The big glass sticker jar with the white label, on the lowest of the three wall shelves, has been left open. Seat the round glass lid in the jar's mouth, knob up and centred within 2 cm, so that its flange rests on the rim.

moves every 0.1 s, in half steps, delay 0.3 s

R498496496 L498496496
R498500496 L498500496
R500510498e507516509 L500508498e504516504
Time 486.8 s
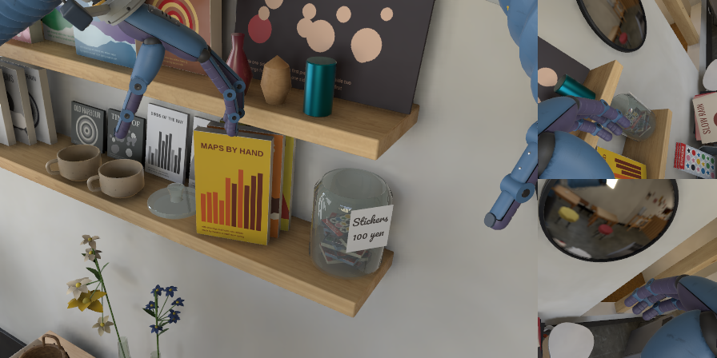C528 R561551340500600500597500523116t515473639i523611642m506611642r489611637e534562228 L473567410500600500403500477116t515527639i523389642m506389642r489389637e356577453

R502524498e511532511 L502520498e508528505
R504536498e513544511 L502532498e510540505
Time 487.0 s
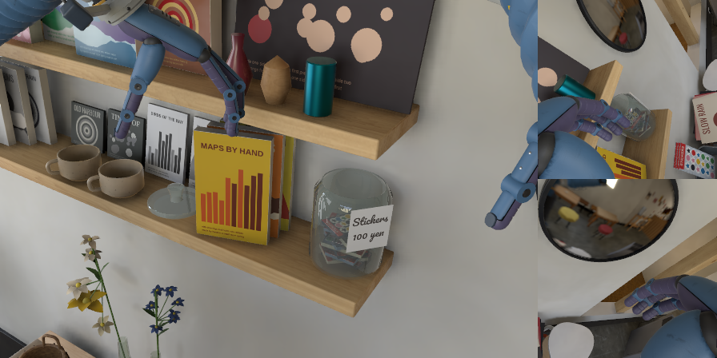C528 R561551340500600500597500522116t515473639i523611642m506611642r489611637e534562228 L473567410500600500403500477116t515527639i523389642m506389642r489389637e356577453

R502540498500500502500e513548509 L502538498500500502500e510548507
R500548498e516552507 L500546498e511554509
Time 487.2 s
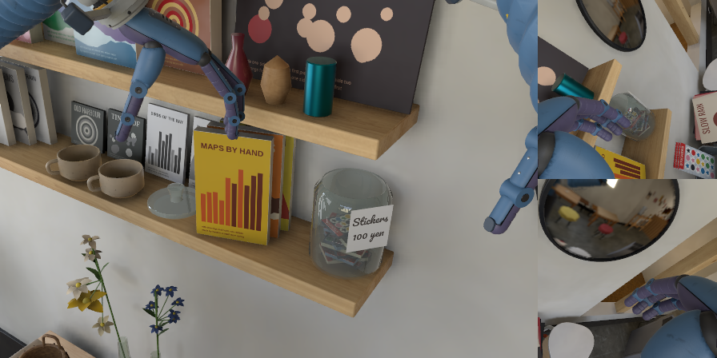C528 R562553341500600500597500523116t515473639i523611642m506611642r489611637e535563228 L473569410500600500403500477116t515527639i523389642m506389642r489389637e356578453

R498550496e518554507 L498548496e509558511
R498542496e516552507 L498542496e509554509
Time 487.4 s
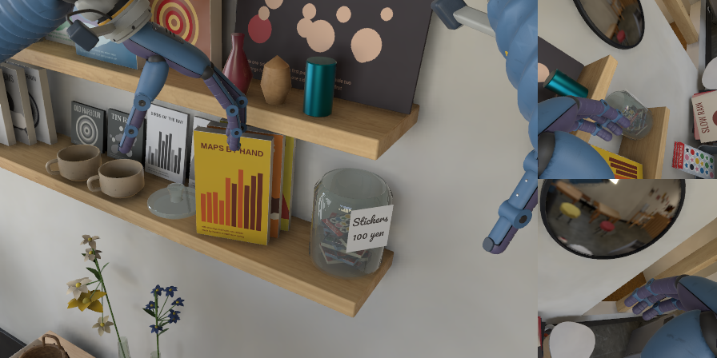C528 R563558341500600500597500522116t515473639i523611642m506611642r489611637e537568229 L474574410500600500403499477116t515527639i523389642m506389642r489389637e357582454

R498536496e513548509 L498536496e512550507
R498538498e513548511 L500538496e512552507
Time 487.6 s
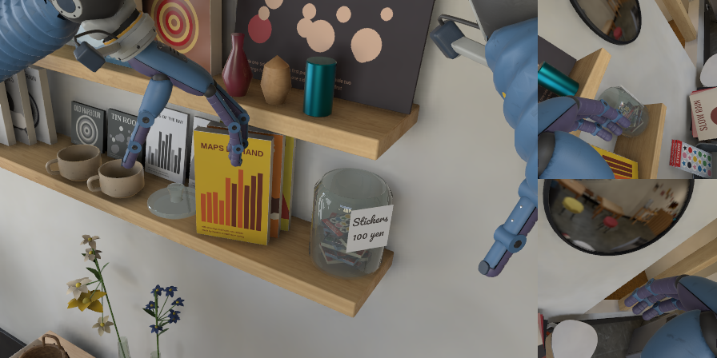C528 R563565341499600500597501522116t515473639i523611642m506611642r489611637e538574229 L475579411499600500403499477116t515527639i523389642m506389642r489389637e358587454

R498542498e515550511 L500540498e514554507
R500540498e513550511 L498538498e514554507
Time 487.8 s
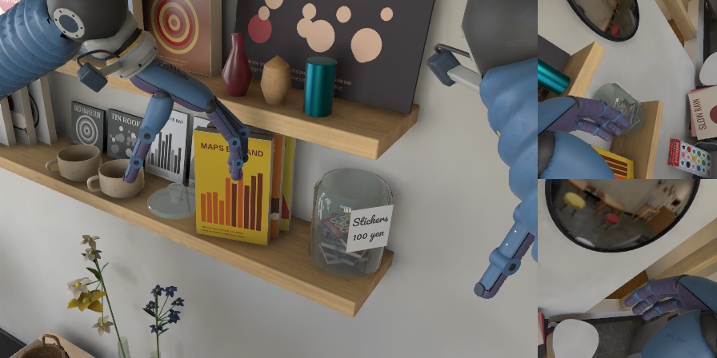C528 R563569341499600500597501522116t515473639i523611642m506611642r489611637e540579229 L475584411499600500403499477116t515527639i523389642m506389642r489389637e359593455

R498538496e513550511 L498538498e514554507
R496536496e513550511 L498536496e514552505
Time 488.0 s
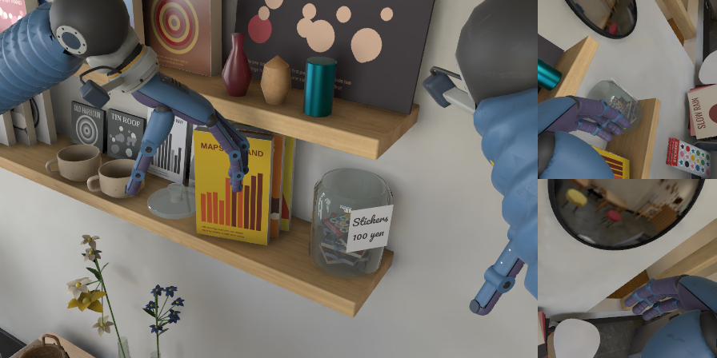C528 R563574341499600500597501523116t515473639i523611642m506611642r489611637e541584229 L475589410499600500403499477116t515527639i523389642m506389642r489389637e360598455

R498538496e513550511 L498538496e514552505
R498538498e513550511 L498538496e514554507
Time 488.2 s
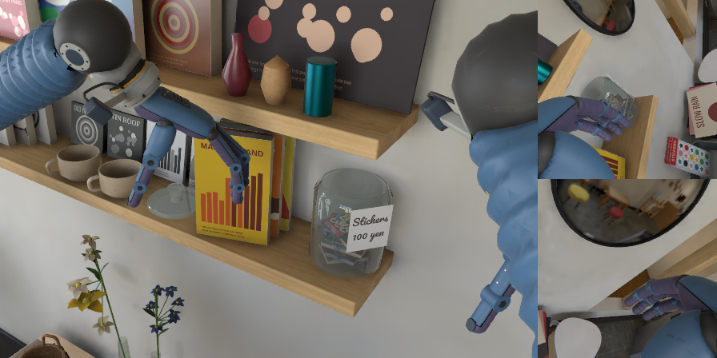C528 R564579341499600500597501522116t515473639i523611642m506611642r489612637e543589230 L475593411499600500403499477116t515527639i523389642m506389642r489389637e361604456

R498536498e513550513 L498536498e516554507
R498534498e513550513 L498536498e516552505
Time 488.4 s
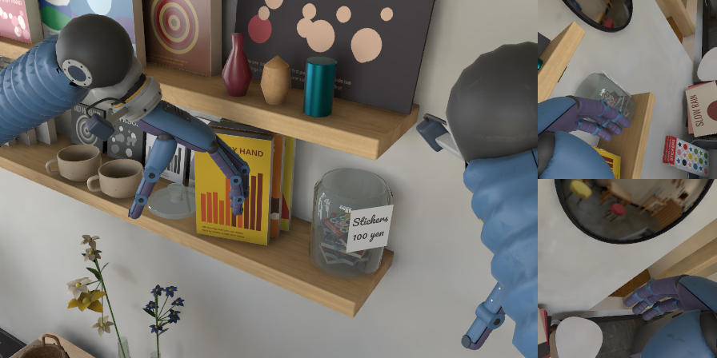C528 R563582341499600500597501523116t515473639i523611642m506611642r489611637e544595230 L475597411499600500403499477116t515527639i523389642m506389642r489389637e362609456

R498536496e513550513 L496536498e514552505
R496536496e513550511 L496536496e514554507
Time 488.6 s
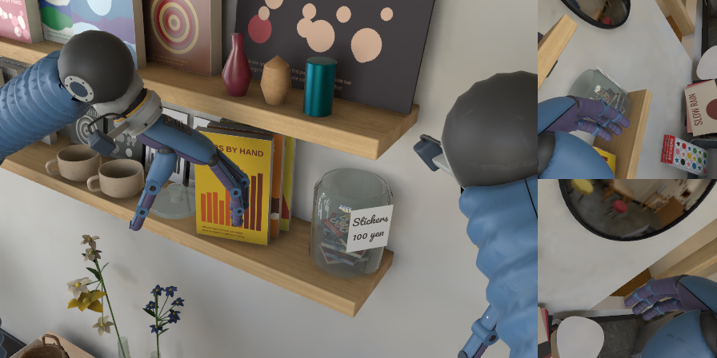C528 R564588341499600500597501523116t515473639i523611642m506611642r489611637e545600231 L475603411499600500403499477116t515527639i523389642m506389642r489389637e363615456

R496536496e513550511 L496536496e516554507
R494534496e511548511 L496534498e516552505
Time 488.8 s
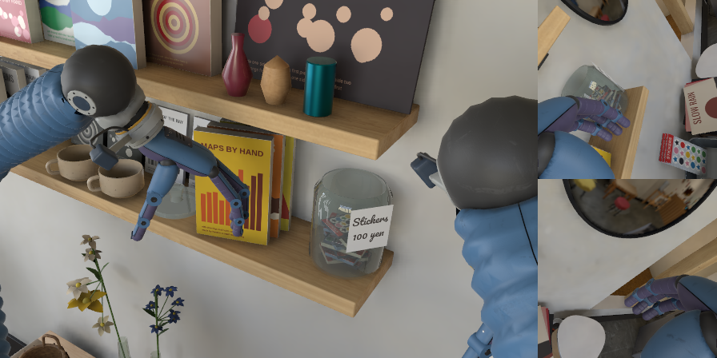C528 R564592341499600500597501523116t515473639i523611642m506611642r489611637e546605232 L475607411499600500403499477116t515527639i523389642m506389642r489389637e364620457

R494534496e511548511 L496534498e514554505
R494530496e509546511 L494534496e512554503
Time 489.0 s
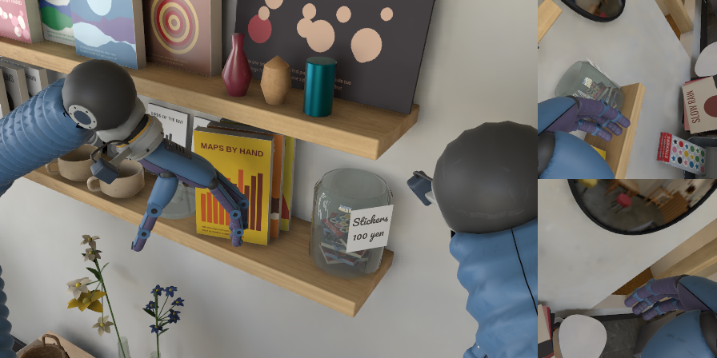C528 R564596341499600500597501523116t515473639i523611642m506611642r489611637e548610232 L475610411499600500403499477116t515527639i523389642m506389642r489389637e365626457

R492524495e505542512 L492528495e512552501
R490514495e501532512 L490516495e510542499
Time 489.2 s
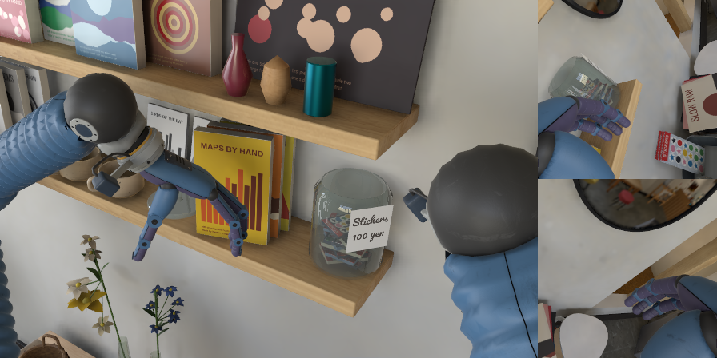C528 R563601341499600500597501522116t515473639i523611642m506611642r489611637e549615233 L475615411499600500403499477116t515527639i523389642m506389642r489389637e366632457

R488502495500500498500e497516508 L490504495500500498500e506526500
R490492495 L492496495
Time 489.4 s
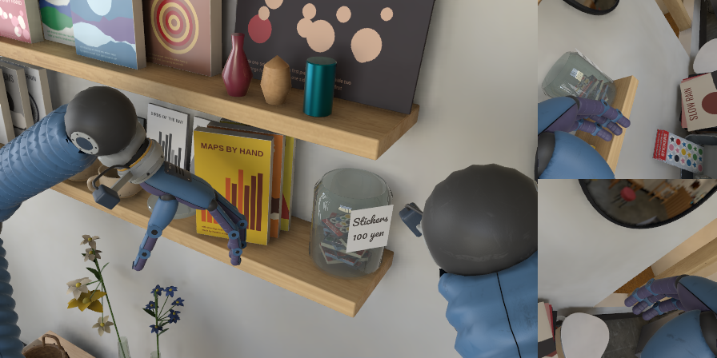C528 R563604341499600500597501523116t515473639i523611642m506611642r489611637e550620234 L475619411499600500403499477116t515527639i523389642m506389642r489389637e367637457

hold
hold
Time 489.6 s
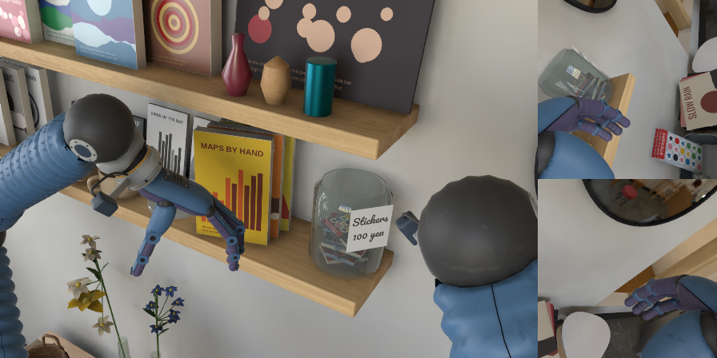C528 R562606341499600500597501522116t515473639i523611642m506611642r489611637e550623234 L474621410499600499403499477116t515527639i523389642m506389642r489389637e368642457

hold
R502502498
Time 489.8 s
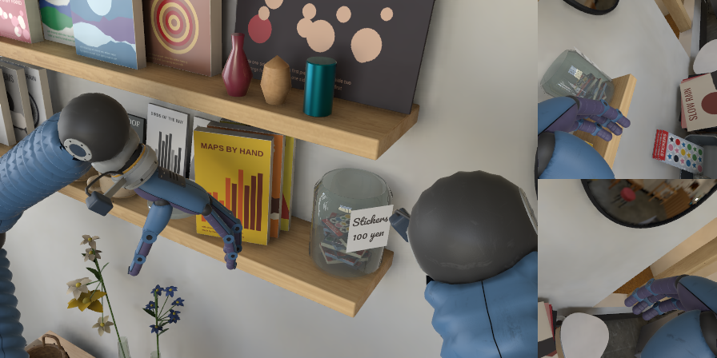C528 R561604340500600500597500523116t515473639i523611642m506611642r489611637e548623234 L473620410500600500403500477116t515527639i523389642m506389642r489389637e368643456

L498498496m500501500
Li498500500m499518499r500508501
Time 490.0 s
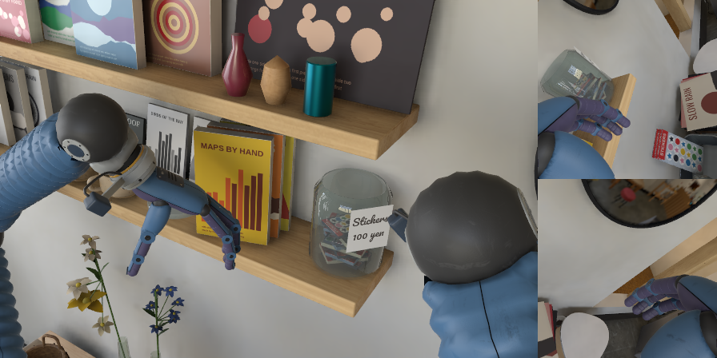C528 R561605340500600500597500523116t515473639i523611642m506611642r489611637e549623234 L473621410500600500403500477116t515527639i523389642m506389642r489389637e368643457

Li495500500m499554484r499540496
L500498498i493500500m500569457r500573466
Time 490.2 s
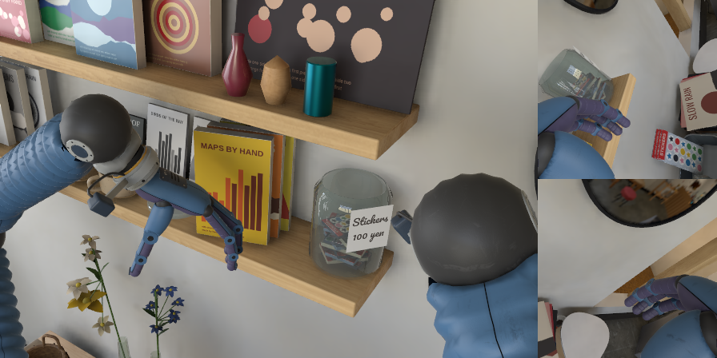C528 R561605340500600500597500522116t515473639i523611642m506611642r489611637e549623234 L473621410500600499403500477116t515527639i523389642m506389642r489388637e368643457

Li494500500m501552443r502567445
Lr502534441
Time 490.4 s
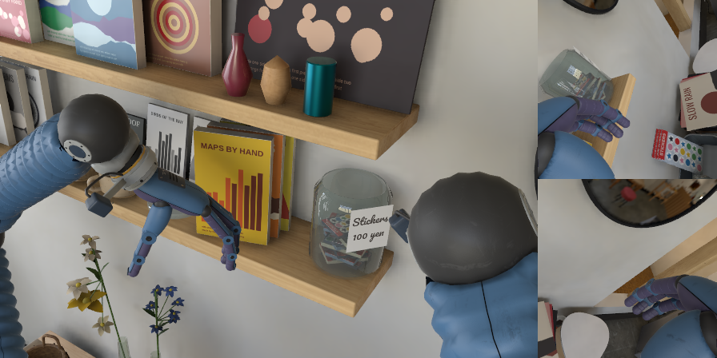C528 R561605340500600500597500523116t515473639i523611642m506611642r489611637e549623234 L473621410500600500403500477116t515527639i523389642m506394642r489390638e368643457

Lr502508467
Lm501501494
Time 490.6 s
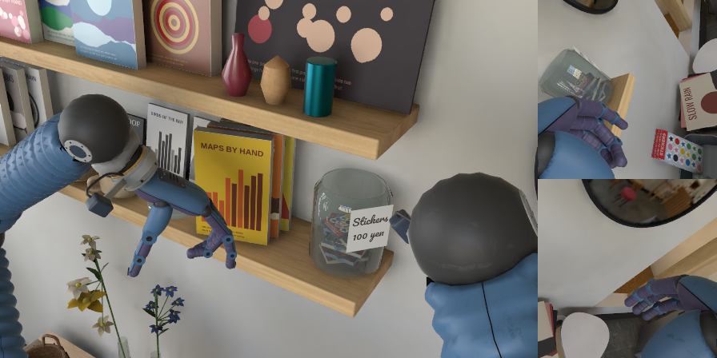C528 R561605340500600500597500523116t515473639i523611642m506611642r489612637e549623234 L473621410500600500403500477090t515527639i517389642m505455612r490451618e368643457

Lr500500497
L498498500500498498500t500497501i500503500r500500498
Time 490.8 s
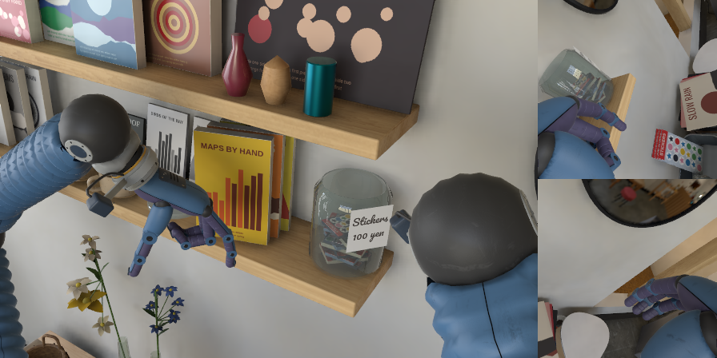C528 R561605340500600500597500522116t515473639i523611642m506611642r489611637e549623234 L473621410500600500403500477085t515527639i515389642m506465584r491469577e368643457

L494498506498492494500t500494502i500507500
L485496513495486488500t500491502i500510500
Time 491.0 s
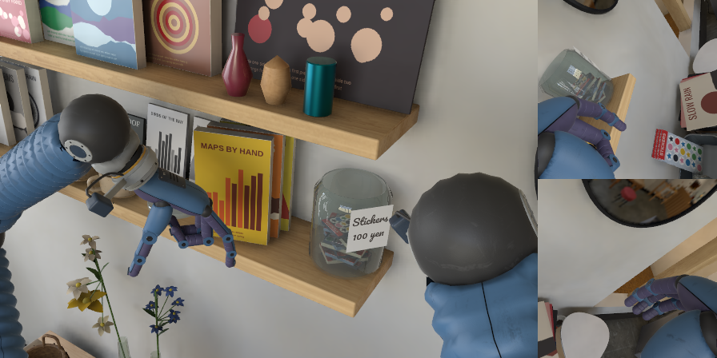C528 R561605340500600500597500523116t515473639i523611642m506611642r489611637e549623234 L473621410500600500403500477085t515527639i515389642m507466581r492469572e368643457

L478496520493478483500t500489502i500510500
R498498498 L476496526491474481500t500490503i500510500
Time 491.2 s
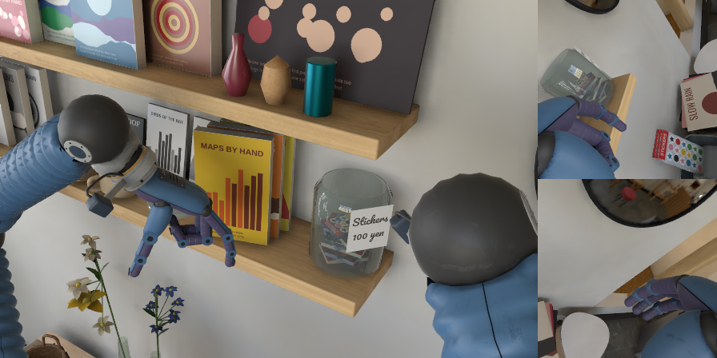C528 R561605340500600500597500523116t515473639i523611642m506611642r489611637e549623234 L473621410501600499403501476082t515526639i515391642m507466580r491469571e368643457

L476496526492472479500t500490501i500510500
L474498526492472477500t500488500i500511500
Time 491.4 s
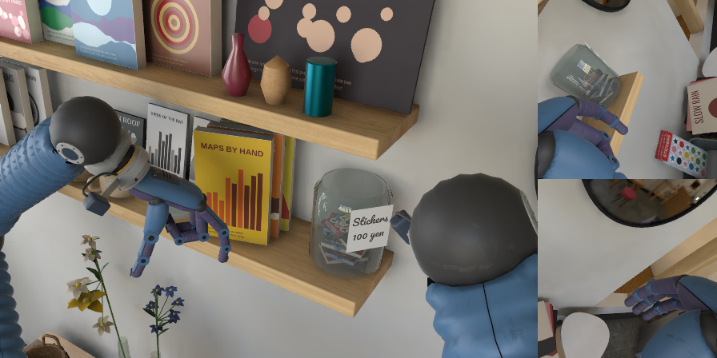C528 R561605340500600500597500523116t515473639i523611642m506611642r489611637e549623234 L472621412506600497405505470073t515520641i515398642m507466580r491469571e366646458

L474498526492470477500t500489499i500511500
L474498526492470479500i500511500
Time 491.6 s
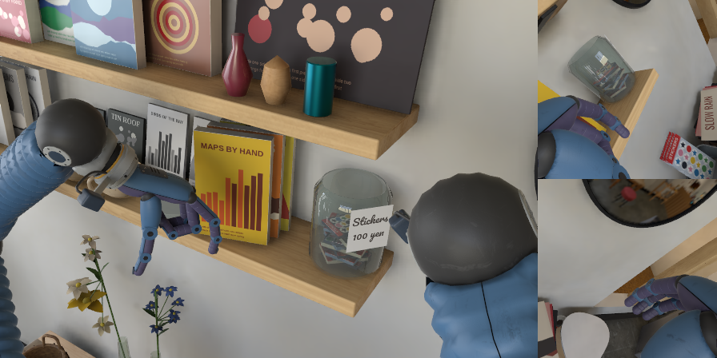C528 R561605340500600500597500523116t515473639i523611642m506611642r489611637e549623234 L469621416514599494409511460063t515513643i515404642m507466580r491469571e364651459

L474498526492470479500i500511500
L474496526492472479500i500505500
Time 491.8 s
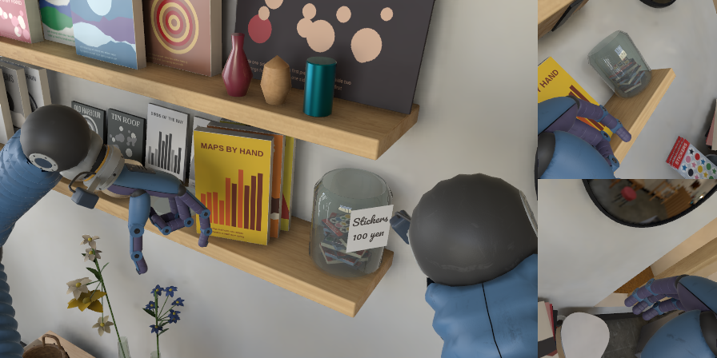C528 R561605340500600500597500522116t515473639i523611642m506611642r489611637e549623234 L467621419523597493415517450051t515505643i515411642m507466580r491469571e362656461

L474498526492472479500t500495498i500505500
L474498524492470479500t500495500i500504500e489544511
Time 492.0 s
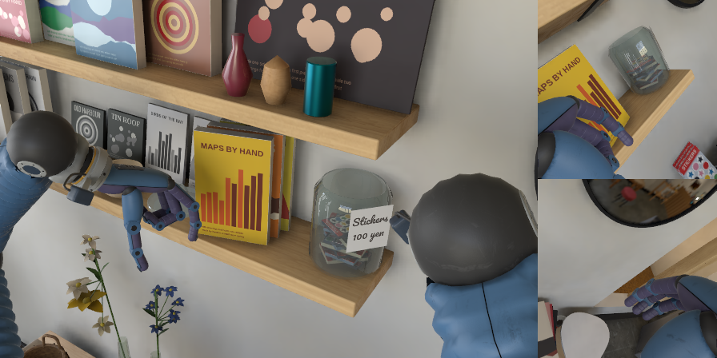C528 R561605340500600500597500523116t515473639i523611642m506611642r489611637e549623234 L465621422532595492423521440047t515504646i515418642m507466580r491469571e361662463

L474498524492470477500t500493501e465534489
L474498524492470477500t499495501e440526469
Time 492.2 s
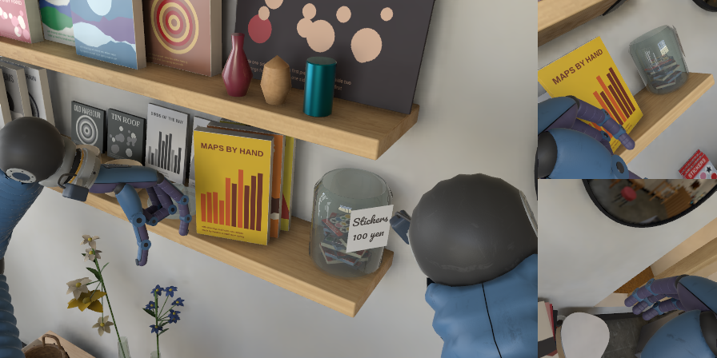C528 R561605340500600500597500523116t515473639i523611642m506611642r489611637e549623234 L463620425540591493431525432042t515501643i515422642m507466580r491469571e360667465

L474498524492470479500t499495501e448528474
L474498524492470479500t499496500e471532490
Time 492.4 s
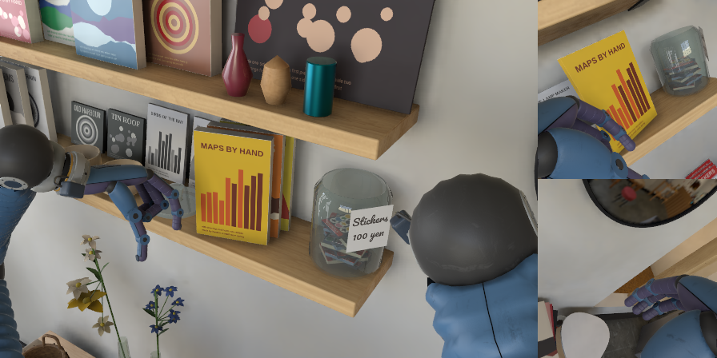C528 R561605341500600500597500523116t515473639i523611642m506611642r489611637e549623234 L461621428548587494442527423038t515498643i515426642m507465580r491469571e359671466

L476500524492472479500e477532492
L476498524492470477500t499500500i500502500e452522470
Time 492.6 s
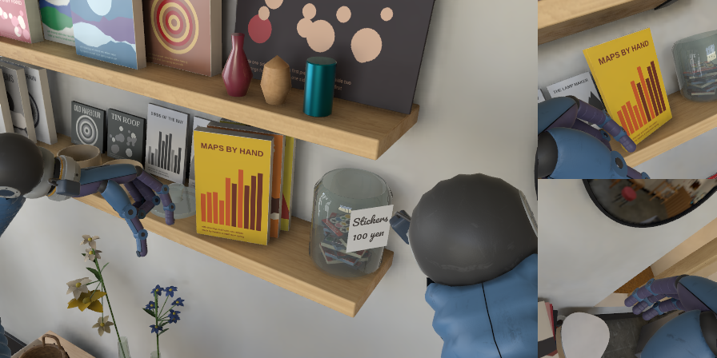C528 R561605340500600500597500523116t515473639i523611642m506611642r489611637e549623234 L459620431556583497453529416035t515496644i515426642m507465580r491469571e352674462

L474498522492470477500t499497501i500504500m500501498r500499497e445516460
L472498522492470479500t499497500i500499500m500501501r500499500e458518471
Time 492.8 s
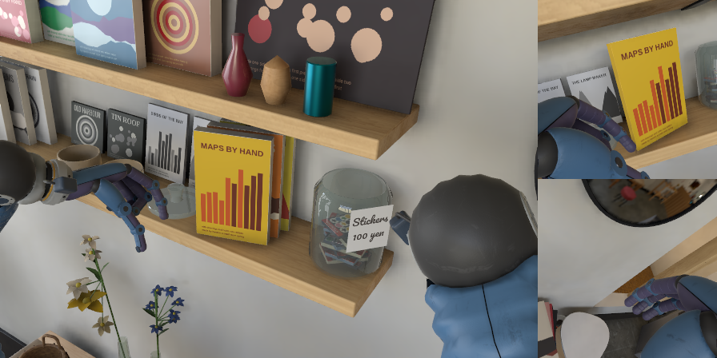C528 R561605340500600500597500522116t515473639i523611642m506611642r489611637e549623234 L457620434562578500464529411034t515494644i515426642m507465580r491469571e348677461

L476498524492470479500i500502499m500501500r500500499e473520482
L478500524492470479500i500497500m500501501r500500502e477518484
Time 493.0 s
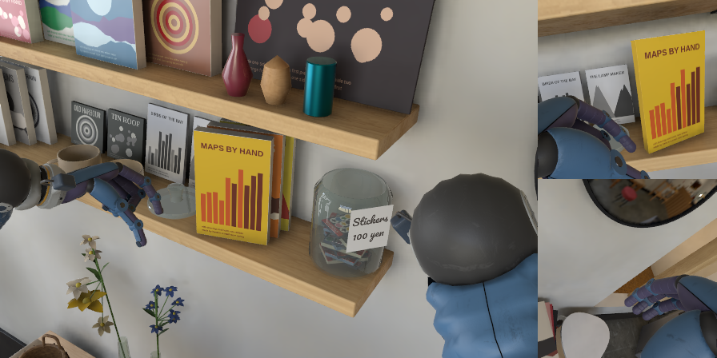C528 R561605341500600500597500523116t515473639i523611642m506611642r489611637e549623234 L454620438569573505477528407034t515495644i515428642m507465580r491469571e343679457

L478500522492470477500e477516482
L476498522492470477500r500500501
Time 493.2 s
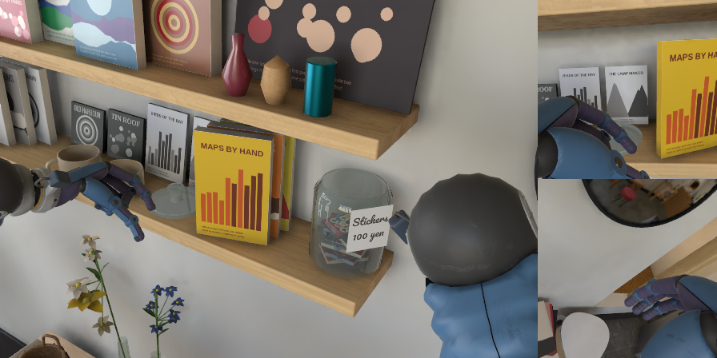C528 R561605340500600500597500522116t515473639i523611642m506611642r489611637e549623234 L452620441573567510489526404032t515493644i515428642m507464580r491468570e338681454

L476498520492470479500
L478498520490472479500e466500467
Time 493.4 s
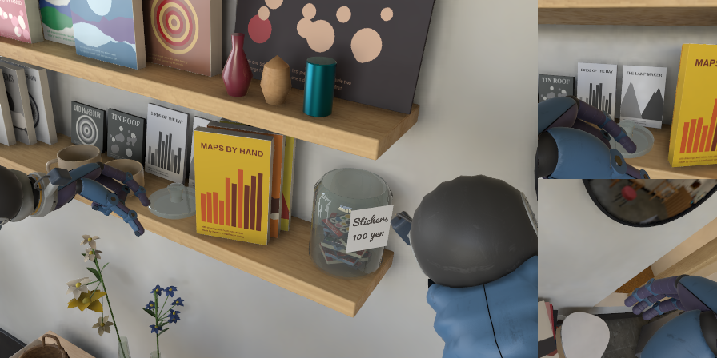C528 R561605340500600500597500523116t515473639i523611642m506611642r489611637e549624234 L451620443576563514499524403031t515493644i515429642m507464580r491468570e336683452

L478500522490472477500e448490440
L478498522492470479500e454488446
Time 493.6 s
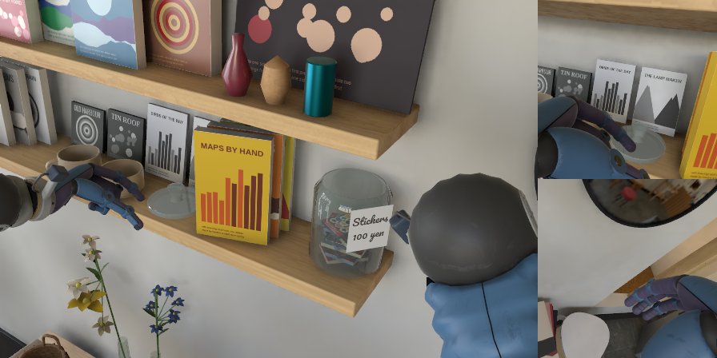C528 R561605341500600500597500523116t515473639i523611642m506611642r489611637e549623234 L448620447580556523515519403032t515492644i515426642m507464580r491468571e333684449

L478498520493472481500e474490466
L485500517493476483500
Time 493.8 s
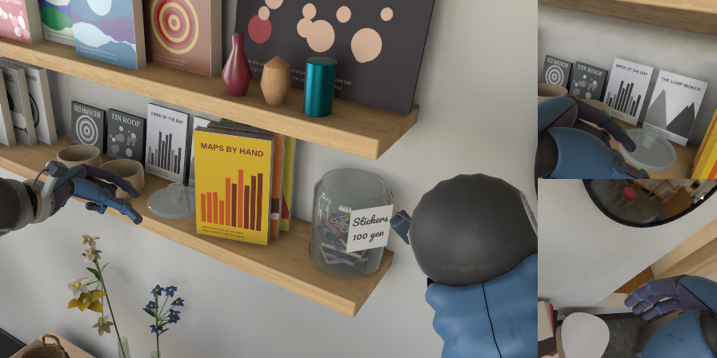C528 R561605341500600500597500523116t515473639i523611642m506611642r489611637e549623234 L446620450582550529526513404032t515492644i515426642m507464580r491468571e329684446

L487498513495482486500
L491496507497490492500
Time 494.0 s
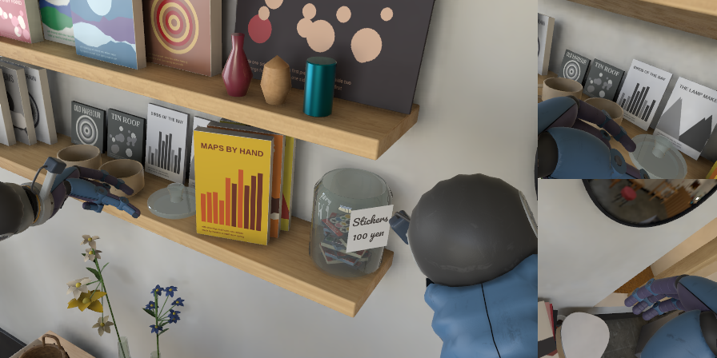C528 R561605340500600500597500522116t515473639i523611642m506611642r489611637e549623234 L444620453582545536537508407032t515492644i515426642m507464580r491468571e324682439

L494496500498496496500
hold
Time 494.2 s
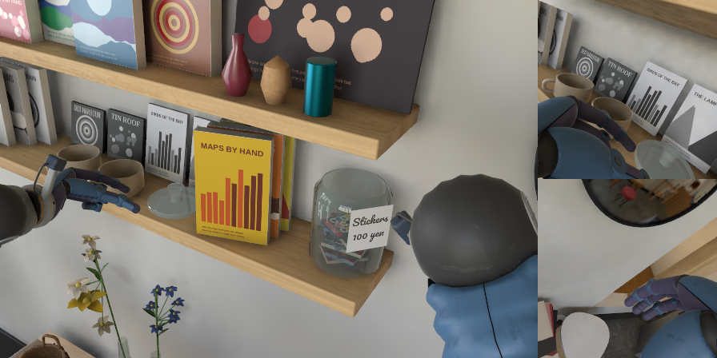C528 R561605340500600500597500523116t515473639i523611642m506611642r489612637e549623234 L442620456581541542545503411032t515492644i515426642m507464580r491468571e322682437

hold
hold
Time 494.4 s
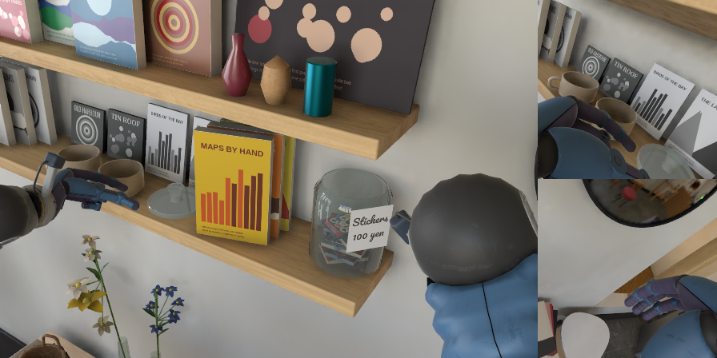C528 R561605341500600500597500523116t515473639i523611642m506611642r489611637e549623234 L441620457581539544547500412032t515492644i515426642m507464580r491468571e322681436

hold
hold
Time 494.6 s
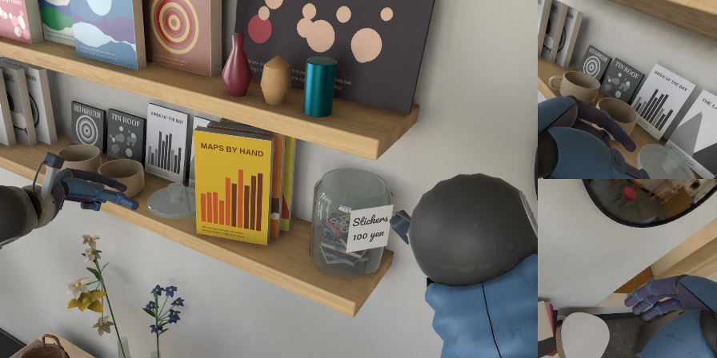C528 R561605340500600500597500523116t515473639i523611642m506611642r489611637e549623234 L441620456581539544548500412032t515492644i515426642m507464580r491468571e321681436

L498494496
hold
L498494496
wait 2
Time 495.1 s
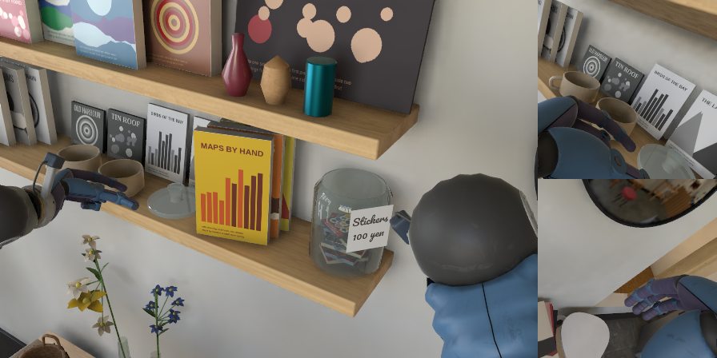C528 R561605340500600500597500523116t515473639i523611642m506611642r489612637e549623234 L441620456581539544547500412032t515492644i515426642m507464580r491468571e322681436

L513502513
L530508530
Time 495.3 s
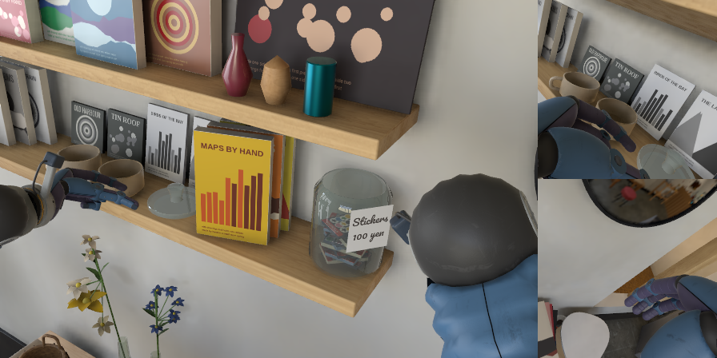C528 R561605340500600500597500523116t515473639i523611642m506611642r489611637e549623234 L441620456581539544547500412032t515492644i515426642m507464580r491468571e322681436

L545514547
L554516554
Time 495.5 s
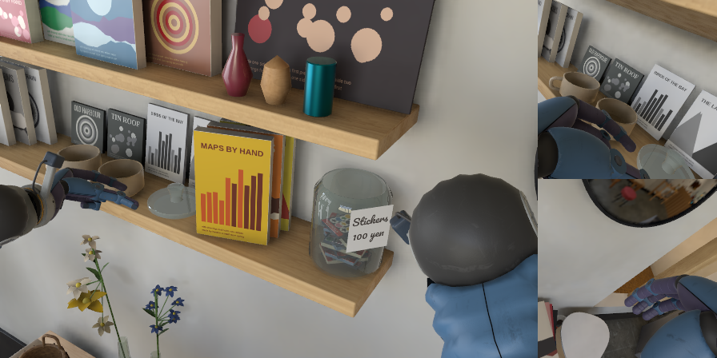C528 R561605340500600500597500523116t515473639i523611642m506611642r489611637e549623234 L442620457581539544547500412032t515492644i515426642m507464580r491468571e322681436

L554518554
L545516547
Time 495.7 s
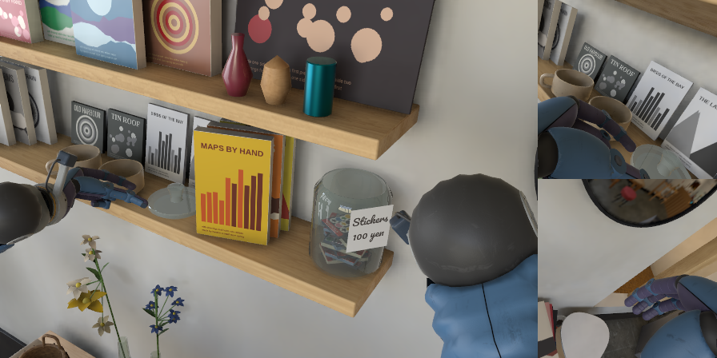C528 R561605340500600500597500522116t515473639i523611642m506611642r489611637e549623234 L445621460581539544547500412032t515492644i515426642m507464580r491468571e323681438

L534512535
L522508524
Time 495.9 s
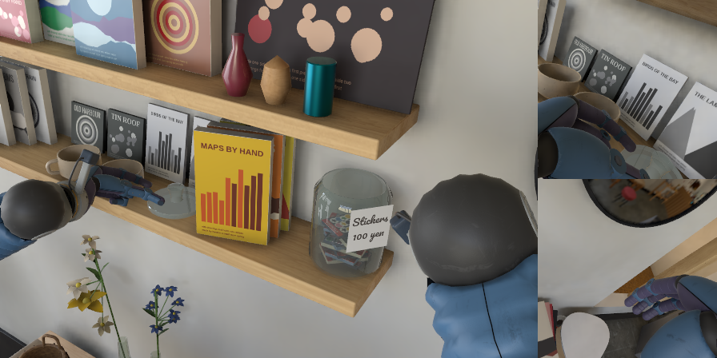C528 R561605341500600500597500523116t515473639i523611642m506611642r489611637e549623234 L452624467581539544547500412032t515492644i515426642m507464580r491468571e326680442

L511502511
hold
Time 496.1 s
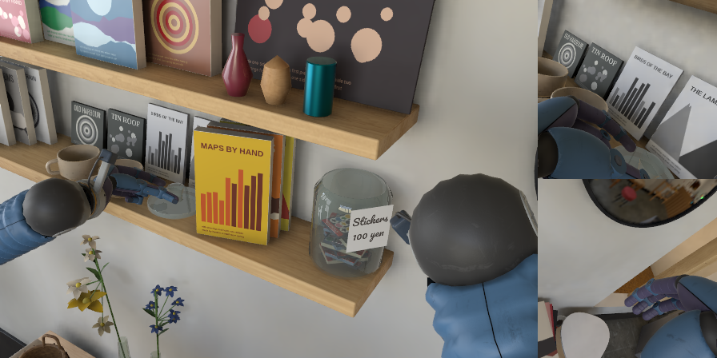C528 R561605341500600500597500523116t515473639i523611642m506611642r489611637e549623234 L457626473581539544547500412032t515492644i515426642m507464580r491468571e329680445

hold
hold
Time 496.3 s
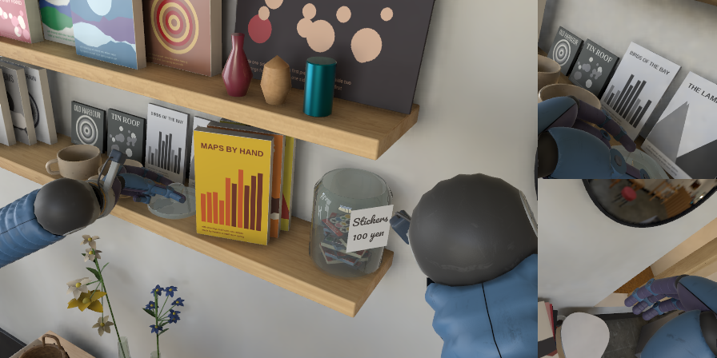C528 R561605340500600500597500523116t515473639i523611642m506611642r489611637e549623234 L459627475581539544547500412032t515492644i515426642m507464580r491468571e331680447

Lt499496500i500503500
Lt499495500i500505500
Lt499495500i500505500
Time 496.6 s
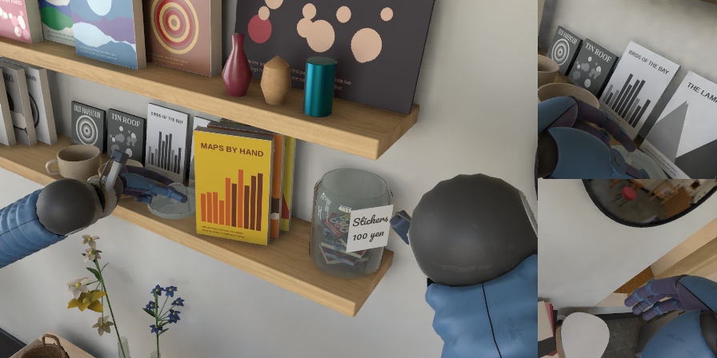C528 R561605340500600500597500522116t515473639i523611642m506611642r489611637e549623234 L459627475581539544547500412032t515492644i515426642m507464580r491468571e331680447

L498496498t499495500i500505500
Lt499495500i500505500
Lt499495500i500505500
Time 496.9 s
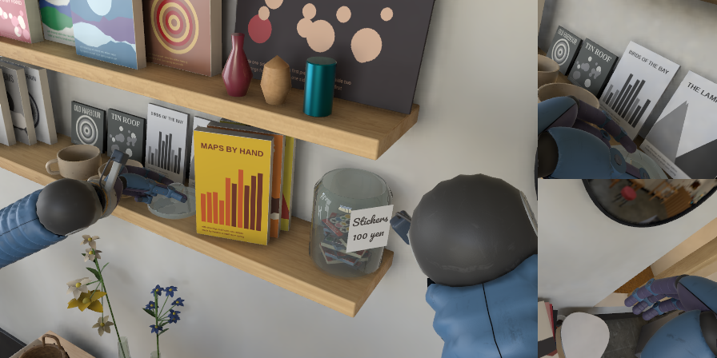C528 R561605340500600500597500522116t515473639i523611642m506611642r489611637e549623234 L459627475581539544547500412029t516490644i515429642m507464580r491468571e331680447

Lt499500500i500505500
Li500505500
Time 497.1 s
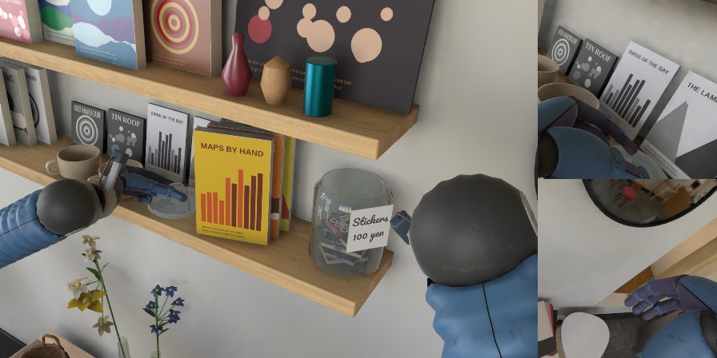C528 R561605340500600500597500522116t515473639i523611642m506611642r489611637e549623234 L459627475581539544547500412025t516488644i515432642m507464580r491468571e331680447

Li500505500
Li500505500
